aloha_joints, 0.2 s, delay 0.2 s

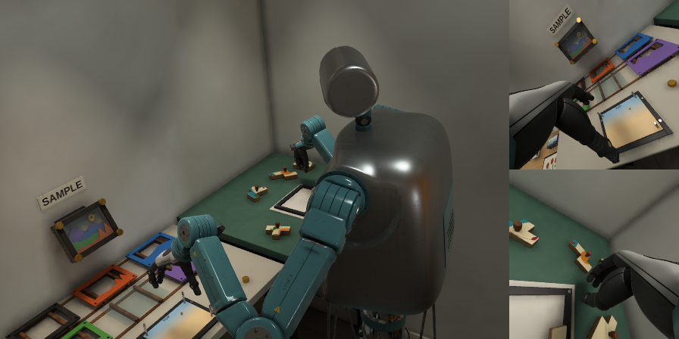R joints 18 15 28 114 -5 -100 14, 417 -494 942, -6 -1 -100, 70 -72 -4, 21, tips 15 29 124, 24 65 125, 7 65 125. L joints 20 49 -4 129 41 -92 31, 441 324 1008, 0 0 -100, -100 0 0, 96, tips 15 12 123, 21 -106 124, 4 -106 125. Torso joints 350. Base. Camera -232 1079 1787, 43 -79 -44, -90 -43 -11
[0.341, 0.852, -0.078, 2.250, 0.723, -1.608, 0.539, 1.00, 0.015, 0.012, 0.123, 0.021, -0.106, 0.124, 0.004, -0.106, 0.125, 0.319, 0.261, 0.488, 1.996, -0.091, -1.741, 0.241, 0.22, 0.015, 0.029, 0.124, 0.024, 0.065, 0.125, 0.007, 0.065, 0.125, 0.350, 0.000, 0.000, 0.000]

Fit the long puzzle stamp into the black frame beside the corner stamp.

[0.342, 0.853, -0.078, 2.251, 0.724, -1.609, 0.540, 1.00, 0.015, 0.012, 0.123, 0.021, -0.106, 0.124, 0.004, -0.106, 0.125, 0.528, 0.545, 0.457, 1.400, 0.515, -1.435, -0.383, 0.22, 0.016, 0.029, 0.124, 0.023, 0.065, 0.125, 0.007, 0.065, 0.125, 0.349, 0.000, 0.000, 0.000]
